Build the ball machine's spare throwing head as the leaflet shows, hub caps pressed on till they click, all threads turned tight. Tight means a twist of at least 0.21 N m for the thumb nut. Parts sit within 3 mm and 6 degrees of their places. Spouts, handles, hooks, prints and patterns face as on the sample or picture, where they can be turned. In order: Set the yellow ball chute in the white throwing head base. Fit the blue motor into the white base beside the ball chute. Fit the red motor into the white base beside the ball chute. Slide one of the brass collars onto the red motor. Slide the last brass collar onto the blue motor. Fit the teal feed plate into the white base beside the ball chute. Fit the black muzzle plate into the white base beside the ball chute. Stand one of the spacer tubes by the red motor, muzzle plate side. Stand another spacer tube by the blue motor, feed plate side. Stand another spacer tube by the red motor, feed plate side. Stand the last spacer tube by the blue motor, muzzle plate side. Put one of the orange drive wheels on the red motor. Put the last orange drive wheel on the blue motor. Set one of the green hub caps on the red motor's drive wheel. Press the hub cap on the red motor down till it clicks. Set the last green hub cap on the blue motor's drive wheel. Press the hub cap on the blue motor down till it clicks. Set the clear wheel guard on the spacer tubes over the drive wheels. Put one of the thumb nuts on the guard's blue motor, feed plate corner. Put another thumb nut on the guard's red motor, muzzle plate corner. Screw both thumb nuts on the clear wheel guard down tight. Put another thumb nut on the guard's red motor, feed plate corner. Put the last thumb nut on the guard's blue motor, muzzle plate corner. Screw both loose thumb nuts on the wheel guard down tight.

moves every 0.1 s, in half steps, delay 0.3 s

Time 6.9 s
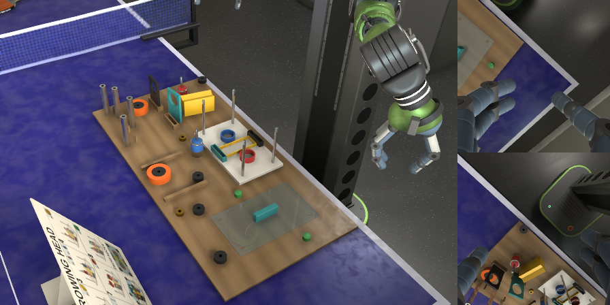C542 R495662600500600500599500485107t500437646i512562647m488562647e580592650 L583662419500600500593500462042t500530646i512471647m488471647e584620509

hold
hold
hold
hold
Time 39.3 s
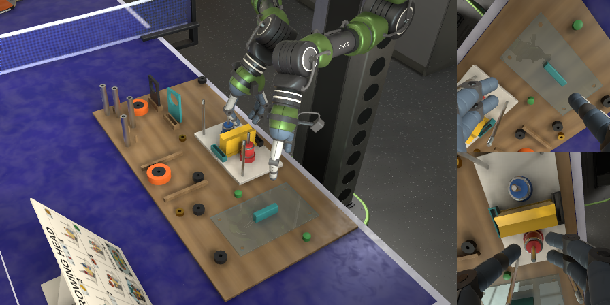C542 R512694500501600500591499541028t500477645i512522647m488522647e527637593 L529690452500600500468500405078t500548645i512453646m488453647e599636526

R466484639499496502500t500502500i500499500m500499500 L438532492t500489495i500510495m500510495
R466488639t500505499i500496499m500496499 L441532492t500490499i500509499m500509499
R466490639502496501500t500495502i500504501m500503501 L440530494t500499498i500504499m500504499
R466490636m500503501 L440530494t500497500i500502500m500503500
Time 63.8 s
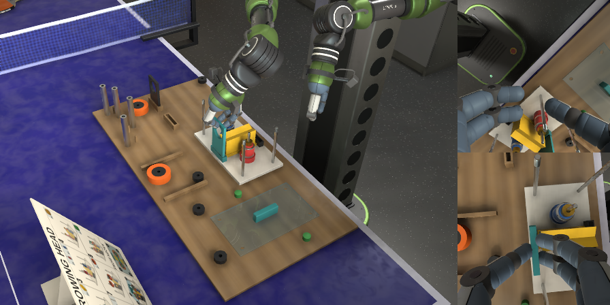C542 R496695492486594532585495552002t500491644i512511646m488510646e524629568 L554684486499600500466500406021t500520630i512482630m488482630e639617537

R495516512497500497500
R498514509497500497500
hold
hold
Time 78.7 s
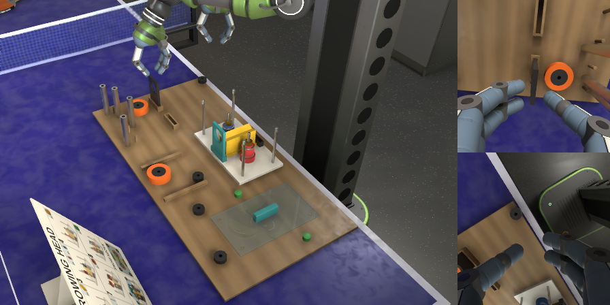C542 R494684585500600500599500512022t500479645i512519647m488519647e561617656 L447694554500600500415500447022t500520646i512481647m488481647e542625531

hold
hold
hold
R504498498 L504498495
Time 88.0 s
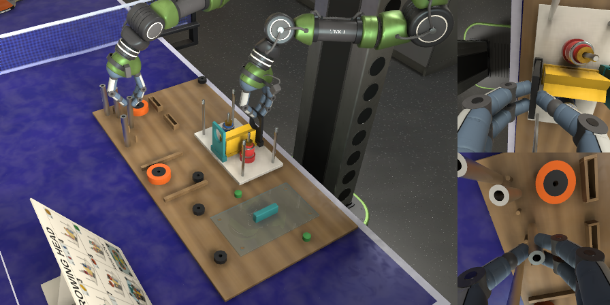C542 R433703528500600500592500540005t500487644i512509646m488510646e511635593 L521699510507600504415508447002t500510645i512491646m488491646e618632512

L502500501t500496499i500504499m500504499
Lt500501500i500499500m500499500
R502496501 Lt500502500i500498500m500498500
R502484501 L502500501t500503500i500497500m500497500
R504468501 Lt500504500i500496500m500496500
R514440496500498500500 Lt500505500i500496500m500496500
R530418489500496500500 L500496500
R562416476501492498500 L500484500i500498500
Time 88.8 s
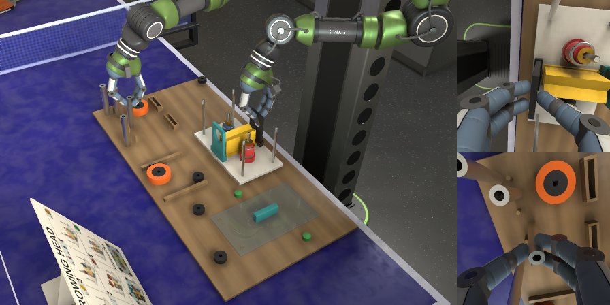C542 R433703528500600500592500540005t500487644i512509646m488510646e512635593 L521699510507600504415508447007t500512645i512488646m488488646e618632512

R591426464501490498500 L501466496t500504500i500496500m500496500
R614444455503486497500t500511496i500490496m500490496 L502446476499490502500
R625454449503486497500t500513494i500489495m500489495 L507434448499480502500
R631460448501484496500t500514494i500488495m500488495 L512442418499468502500
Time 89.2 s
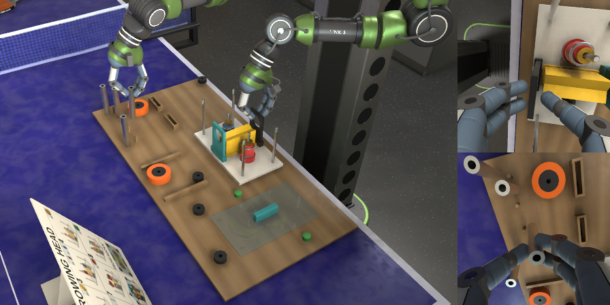C542 R435694527500600500591500541005t500487644i512509646m488510646e514636595 L521699509508600504415508447015t500517645i512485646m488485647e618632512

R631462448500484497500 L517460396499460502500
R631462448500484497500 L523478386499454502500
R631462448501484496500 L527486381496452502500
R631462448501484496500 L536492384496450502500
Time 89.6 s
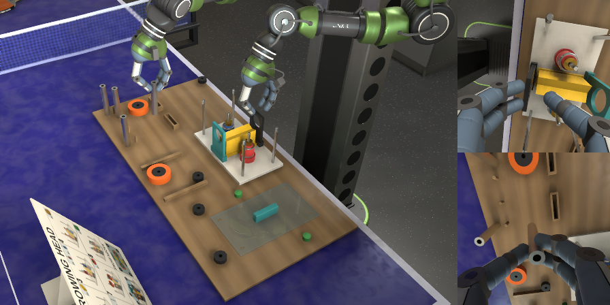C542 R455684519501600501588499548005t500488644i512509646m488510646e519637597 L522690503506600504420508440022t500520645i512481647m488481647e618631515

R631462448501484496500t500512495i500489495m500489495 L542494386496450502500
R631462448501484496500t500513494i500488494m500488494 L548494388496450502500
R631462448503484497500 L552494392496450502500
R631462448503484497500t500512495i500489495m500489495 L560494396494450500500
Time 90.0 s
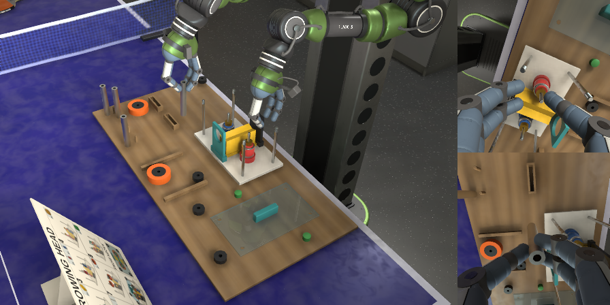C542 R475679510502600502583497556005t500488644i512509646m488510646e522637597 L525687485504600505437507422023t500520645i512481647m488481647e615632525

R631462448501484498500t500514494i500488495m500488495 L566494401494450500500
R631462448500484497500t500511495i500490496m500490496 L570494405494450500500
R631464448501484496500t500509497i500492497m500492497 L576494407496450499500
R631464448501486496500t500509496m500491496 L582494412496450499500
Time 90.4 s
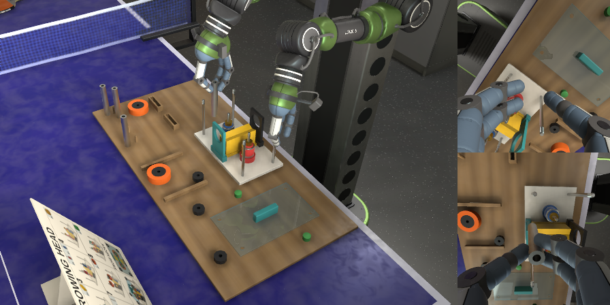C542 R495673502503600503578496563005t500488644i512509646m488510646e524637594 L533686468502600505460505408023t500520645i512481647m488481647e609633531

R625468451501486496500t500509497 L590494416496450499500
R609484458501488498500t500511496i500490496m500490496 L594494420496450499500
R588504467501490498500t500509497i500492497m500492497 L600494425496450499500
R557522480501492498500t500509496 L604494430496450499500
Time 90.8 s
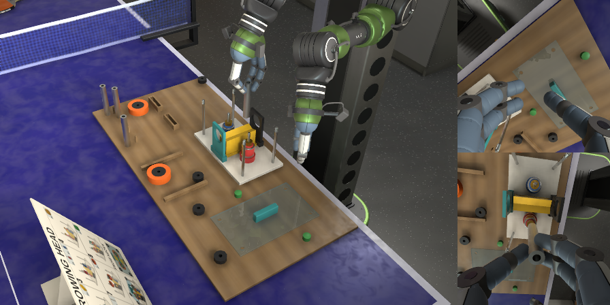C542 R515667493504600504572495569005t500487644i512509646m488510646e527635586 L544685453500600503486503401023t500520645i512481647m488481647e602634534

R531528492 L604494436496452499500
R513522498 L599494445496458499500
R503512503498500499500 L588494454497464497500
L571494466497472497500
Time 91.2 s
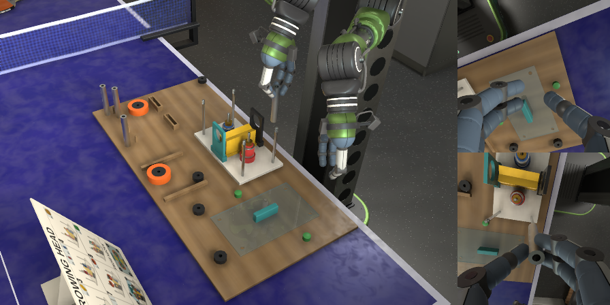C542 R530667487504600505568493573005t500487645i512509646m488510646e530633580 L559685440499600502514502401023t500520645i512481647m488481647e595635534

R500500503 L553496477498480499500
L532498487498488499500
hold
hold
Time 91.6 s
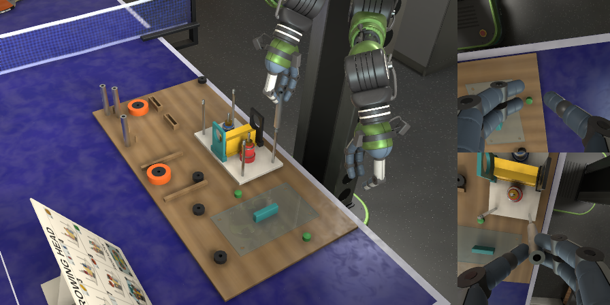C542 R532670487505600505567493574005t500487644i512509646m488511646e530633580 L573684432499600500534500406023t500520645i512481647m488481647e589636531

hold
hold
hold
L500498503
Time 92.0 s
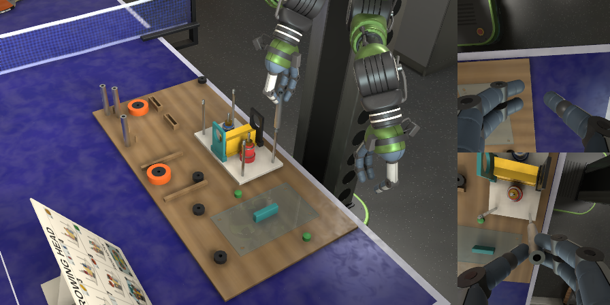C542 R532670487505600505567493574005t500487644i512509646m488511646e530633580 L577684430500600500539500408023t500520645i512481647m488481647e588636530

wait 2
R500500503502500501500
R500502503
R502504501
R502506501
R502508501 L500498503
R500510503
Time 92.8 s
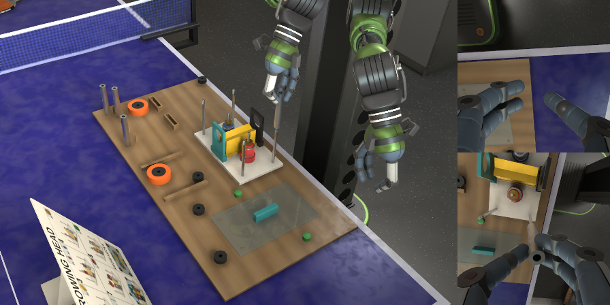C542 R532670487505600506567493574005t500487644i512509646m488511646e530633580 L577684430500600500539500408023t500520645i512481647m488481647e588636530

R503512505499500502500
R505514510497500503500
R506516508
R505518507
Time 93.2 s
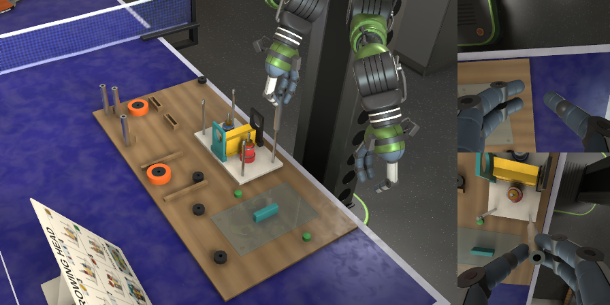C542 R532672486504600506567493574005t500487644i512509646m488511646e531633580 L577684430500600500539500408023t500520645i512481647m488481647e588636530

R500518503500500500500
R496514499501500498500i500491496m500491496
R496510499 L500498503
hold
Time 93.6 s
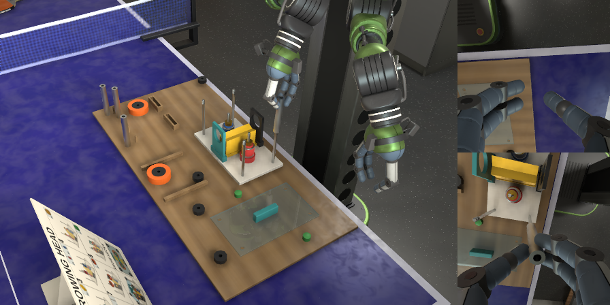C542 R532674487503600505567494574005t500488644i512509647m488511646e531634581 L577684430500600500539500408023t500520645i512481647m488481647e588636530

hold
R500498503
hold
hold
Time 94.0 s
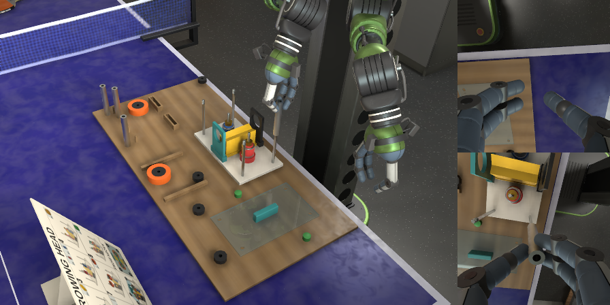C542 R532676486504600506567493574005t500487644i512509646m488510646e530634581 L577684430500600500539500408023t500520645i512481647m488481647e588636530

hold
R500520503
R500542503
R500570503
R500584503
R500590503
R500588503i500491496m500491496
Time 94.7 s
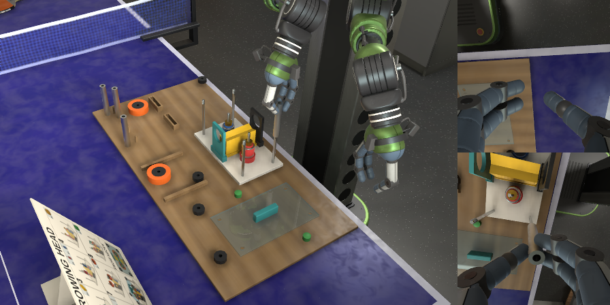C542 R532678486504600506567493574005t500487644i512509646m488510646e530634581 L577684430500600500539500408023t500520645i512481647m488481647e588636530

R500574503t500511495i500489495m500490495
R502558504t500513495i500488495m500488495
R502540504t500511496i500489496m500490496
R500526503t500508497i500491496m500492497
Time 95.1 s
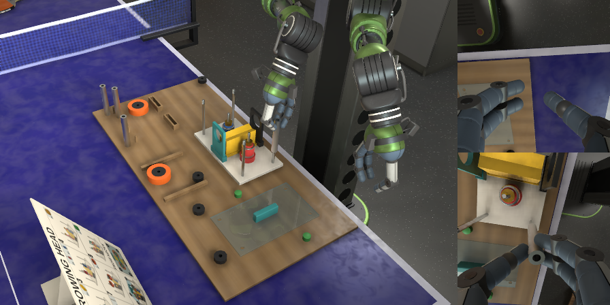C542 R532692486504600506567493574005t500487644i512509646m488510646e530634582 L577684430500600500539500408023t500520645i512481647m488481647e588636530

R500514503
R500508503t500509497
Ri500492496
hold
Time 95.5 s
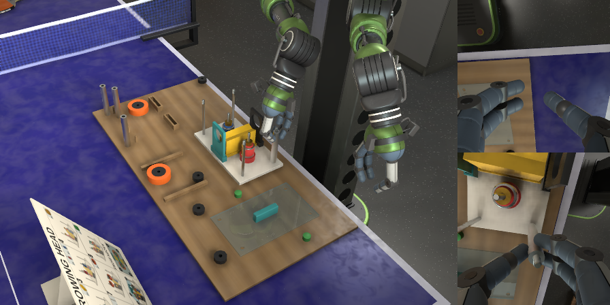C542 R532700487504600506567493574005t500487644i512509646m488510646e530634582 L577684430500600500539500408023t500520645i512481647m488481647e588636530

Rt500511496i500490496m500490496
Rt500512494i500489495m500489495
Rt500514494i500488495m500488495
hold
Rt500510496i500491496m500491496
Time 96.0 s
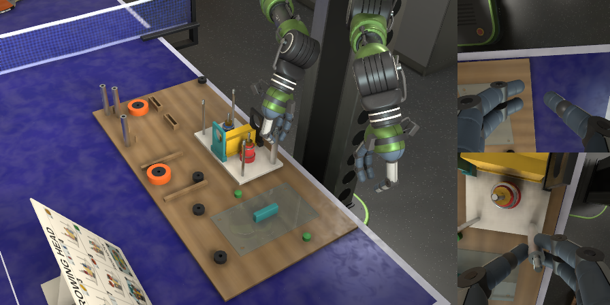C542 R532701486504600505567493574005t500487645i512509646m488510646e530634581 L577684430500600500539500408023t500520645i512481647m488481647e588636530

R500500503t500503499i500497499m500497499
R500498503t500499500i500501500m500501500
Rt500498500i500502500m500502500
Rt500497500i500503500m500503500
Rt500496500i500504500m500504500
hold
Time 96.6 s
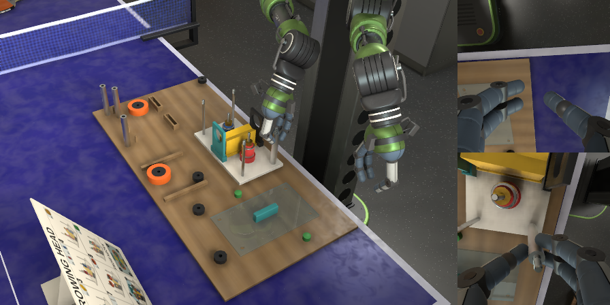C542 R532701486504600506567493574007t500487644i512510646m488511646e530634581 L577684430500600500539500408023t500520645i512481647m488481647e588636530

Rt500500499i500503500m500503500
R500496503t500500501i500504500m500503500
R500482503t500499501
R499462504t500497501i500504500m500503500
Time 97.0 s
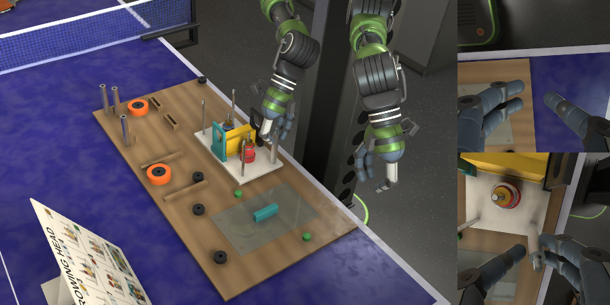C542 R532701486504600506567493574015t500482644i512514646m488515646e530634581 L577684430500600500539500408023t500520645i512481647m488481647e588636530

R492430506500504500500
R480408512500510500500
R452414525499524502500t500499500
R425436539499536502500
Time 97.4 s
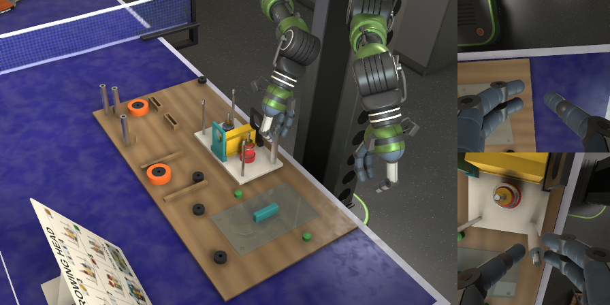C542 R532698487504600506567493574020t500481645i512518646m488518646e530634582 L577684430500600500539500408023t500520645i512481647m488481647e588636530

R406466549499546502500
R397488554499550502500
R394498554499552502500
R394504557499552502500
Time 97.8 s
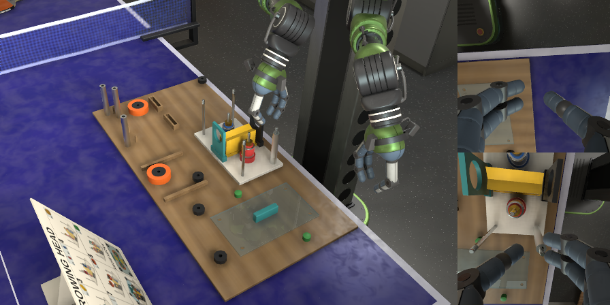C542 R524686490504600504576494564023t500480645i512519646m488519646e529635584 L577684430500600500539500408023t500520645i512481647m488481647e588636530

R392504556500552503500
R394504557500552503500
R395504555500552503500
R394504554500552503500
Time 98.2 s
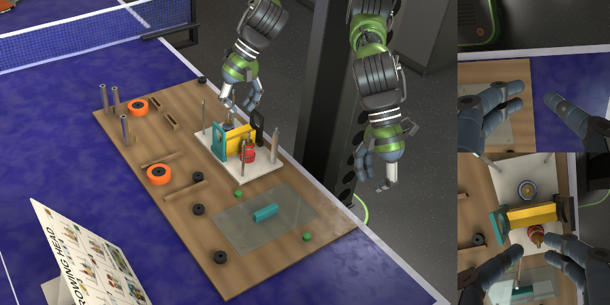C542 R507685498505600502591495541023t500480645i512519646m488519646e526636590 L577684430500600500539500408023t500520645i512481647m488481647e588636530

R394504554500552503500
R392506556500554503500
R394506557500554503500
R394504554500554503500
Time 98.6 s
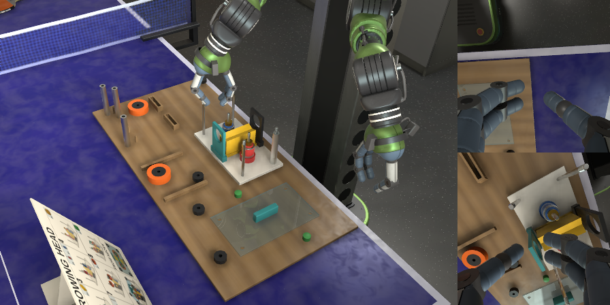C542 R491686506505600501599495514023t500480645i512519646m488519646e524636592 L577684430500600500539500408023t500520645i512481647m488481647e588636530

R395504555500552503500
R394504554502552504500
R394504554502552504500
R394504554502552504500
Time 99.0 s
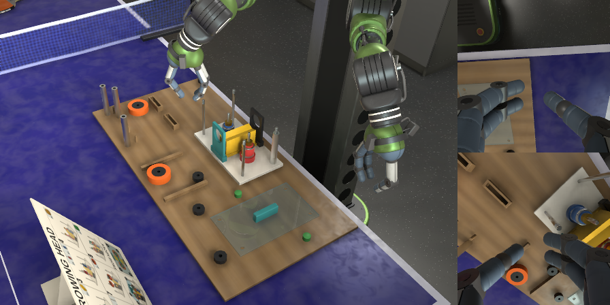C542 R474687515504600500599496485023t500480645i512519646m488519646e521636593 L577684430500600500539500408023t500520645i512481647m488481647e588636530

R394504554500552503500
R392504556500552503500
R392504556500552503500
R392504556502552504500
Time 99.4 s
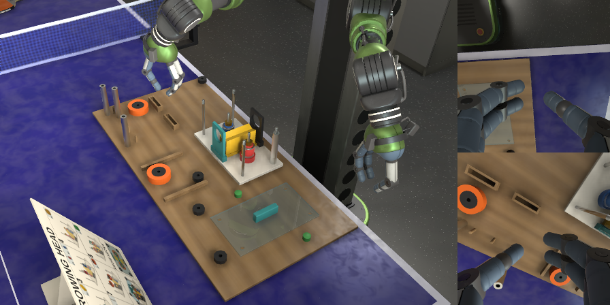C542 R457688523502600499591497458023t500480645i512519646m488519646e517635590 L577684430500600500539500408023t500520645i512481647m488481647e588636530

R394504554503552503500
R397504554503552503500
R400508549502550501500
R410514547502546501500
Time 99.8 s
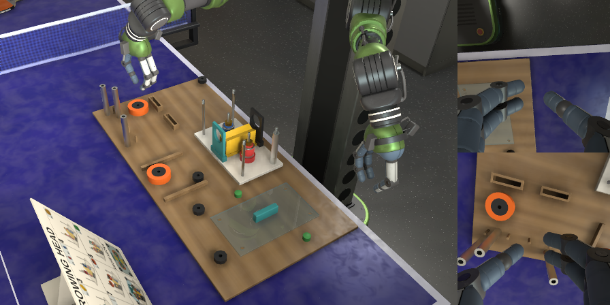C542 R442689530501600499577498437023t500480645i512519646m488519646e510634587 L577684430500600500539500408023t500520645i512481647m488481647e588636530

R433520535502534501500
R459524523
R482520511500510503500
R495512506
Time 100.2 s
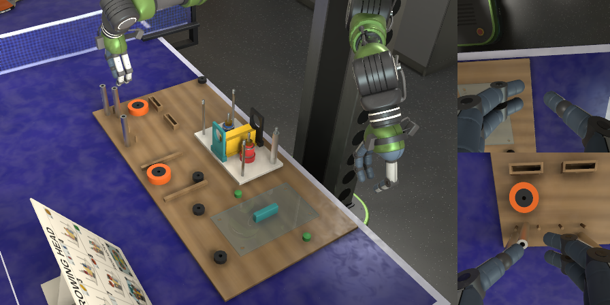C542 R424691538501600500555499417023t500480645i512519646m488519646e499630582 L577684430500600500539500408023t500520645i512481647m488481647e588636531

hold
R502500501500500500500
hold
hold
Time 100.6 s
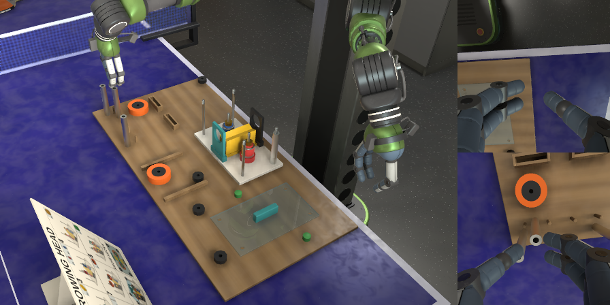C542 R421694540500600500549500413023t500480645i512519646m488519646e495628581 L577684430500600500539500408023t500520645i512481647m488481647e588636531

R502518501
R502536501
R502550501
R502550501t500504500i500496500m500497500
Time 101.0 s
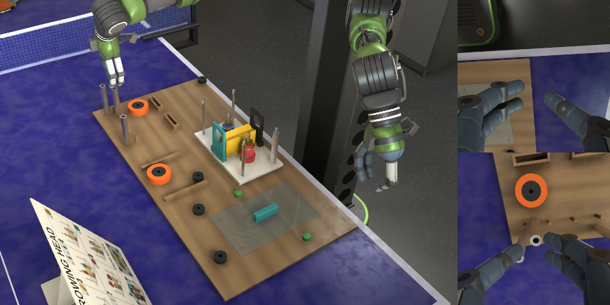C542 R421694540500600500550500413023t500480645i512519646m488519646e495628581 L577684430500600500539500408023t500520645i512481647m488481647e588636531

R502538501m500496500
R503524503t500505500i500495500
Rt500505500i500495500m500496500
R502504501t500505500i500495500m500496500
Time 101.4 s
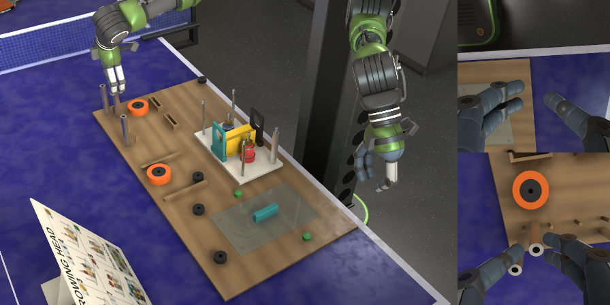C542 R421701540500600500550500413019t500482645i512518646m488518646e494627580 L577684430500600500539500408023t500520645i512481647m488481647e588636531

Rt500505500i500495500m500496500
Rt500499500i500501500m500496500
Rt500503499i500497499m500499500
Rt500510496i500492497m500495498
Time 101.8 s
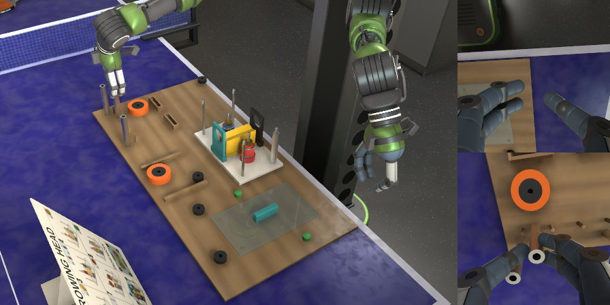C542 R421703540500600500550500413009t500487646i512513647m488514646e494627580 L577684430500600500539500408023t500520645i512481647m488481647e588636531

Rt500513494i500490496m500493497
Rm500492497
R502496501i500490496
R502484501t500510496m500491496
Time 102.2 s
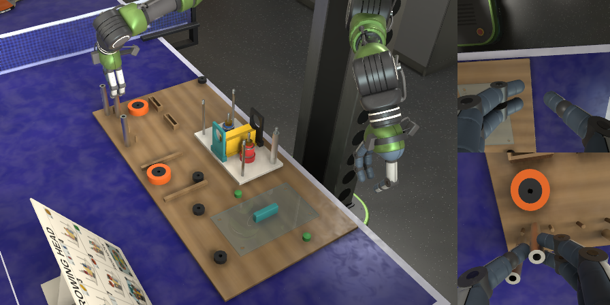C542 R421703540500600500550500413007t500488645i512512647m488512646e494627579 L577684430500600500539500408023t500520645i512481647m488481647e588636531

R503468503
R511440499500496500500
R524418494500492500500
R552410482498480499500
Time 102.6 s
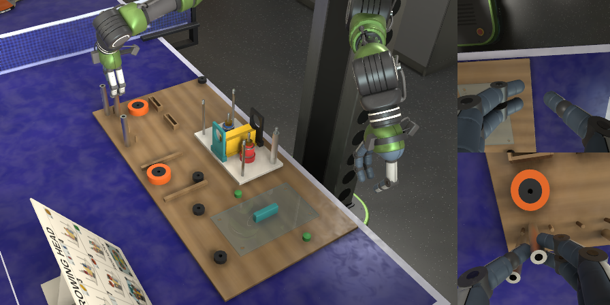C542 R421703540500600500550500413006t500489644i512512646m488512646e494627580 L577684430500600500539500408023t500520645i512481647m488481647e588636531

R581416472498470499500t500511496i500489496
R605428463497462497500t500513494i500488495m500490496
R616436459497456497500t500515494i500487495m500489496
R621442456497454497500t500515493m500488495
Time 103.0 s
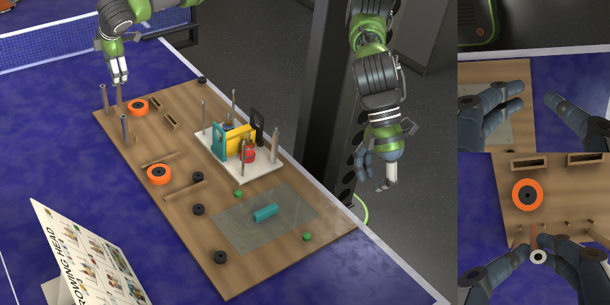C542 R424692539500600500553500415006t500489645i512512646m488512646e497629582 L577684430500600500539500408023t500520645i512481647m488481647e588636531

R623446457497454497500
R623446457498454496500i500486494
R623446457498454496500
R621446456498454496500
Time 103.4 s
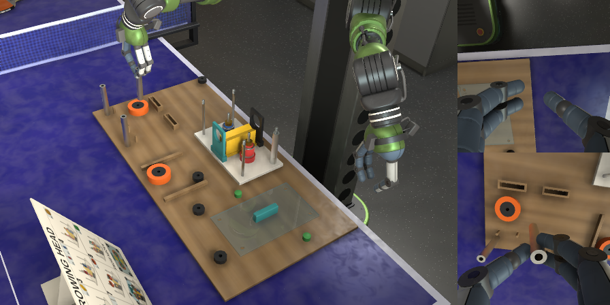C542 R443681532501600499572498431005t500490645i512512646m488512646e508633586 L577684430500600500539500408023t500520645i512481647m488481647e588636531

R623446457498454496500
R621446456498454496500
R617450458498456496500
R602472463500462497500
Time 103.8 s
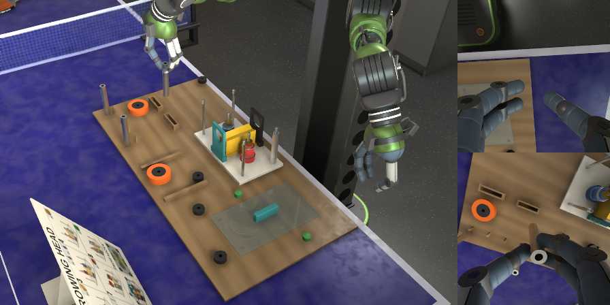C542 R462672525503600498587497451005t500490644i512512646m488512646e516635590 L577684430500600500539500408023t500520645i512481647m488481647e588636530

R581496472500470497500
R553518484500480497500
R528526492
R511520499
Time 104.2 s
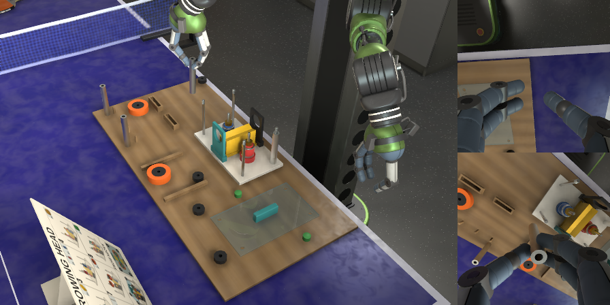C542 R479666518504600499596496472005t500490644i512512646m488512646e521636591 L577684430500600500539500408023t500520645i512481647m488481647e588636530

hold
hold
hold
hold
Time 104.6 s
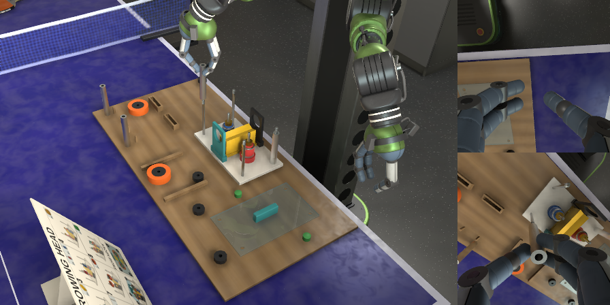C542 R484669516505600499598495479005t500490644i512512646m488512646e522636592 L577684430500600500539500408023t500520645i512481647m488481647e588636530

R500502503
R499504504500500497500
R499506504
R499508504501500498500
R500508503
